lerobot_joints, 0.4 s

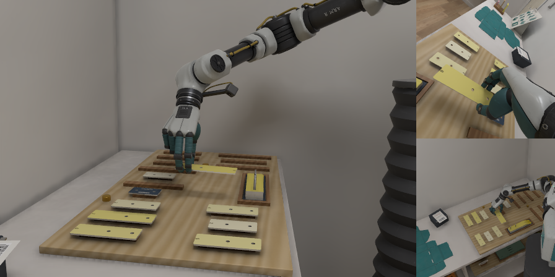R joints -18 71 92 94 -43 -41, 368 -506 103, -2 0 -100, 86 50 -2, 36, tips 14 21 124, 24 72 125, 6 72 125, -10 42 56, -22 42 51. Torso joints 443. Base. Camera 983 113 341, -73 -66 -20, -68 74 2
{"j1.pos": -17.7, "j2.pos": 71.2, "j3.pos": 92.5, "j4.pos": 94.5, "j5.pos": -43.0, "j6.pos": -41.0, "grip.pos": 38, "thumb_x.pos": 14.5, "thumb_y.pos": 20.7, "thumb_z.pos": 124.3, "index_x.pos": 23.6, "index_y.pos": 72.0, "index_z.pos": 125.4, "middle_x.pos": 5.8, "middle_y.pos": 72.3, "middle_z.pos": 125.1, "ring_x.pos": -10.1, "ring_y.pos": 42.1, "ring_z.pos": 56.2, "little_x.pos": -21.7, "little_y.pos": 41.6, "little_z.pos": 51.2, "t1.pos": 442.6, "forward.pos": 0.0, "left.pos": 0.0, "turn_left.pos": 0.0}

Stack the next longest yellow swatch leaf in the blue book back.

{"j1.pos": -17.4, "j2.pos": 72.5, "j3.pos": 94.2, "j4.pos": 107.7, "j5.pos": -58.1, "j6.pos": -72.0, "grip.pos": 23, "thumb_x.pos": 16.1, "thumb_y.pos": 43.5, "thumb_z.pos": 118.9, "index_x.pos": 22.4, "index_y.pos": 60.5, "index_z.pos": 123.4, "middle_x.pos": 5.5, "middle_y.pos": 61.4, "middle_z.pos": 122.0, "ring_x.pos": -10.6, "ring_y.pos": 41.6, "ring_z.pos": 56.7, "little_x.pos": -21.1, "little_y.pos": 40.8, "little_z.pos": 51.8, "t1.pos": 442.5, "forward.pos": 0.0, "left.pos": 0.1, "turn_left.pos": 0.0}
